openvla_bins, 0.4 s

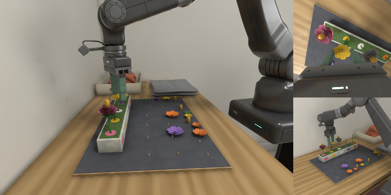R -90 -11 512, 4 94 33, -51 -26 82, 54. Camera 309, -3 -95 -33

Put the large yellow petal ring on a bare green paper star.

112 131 137 127 126 129 124
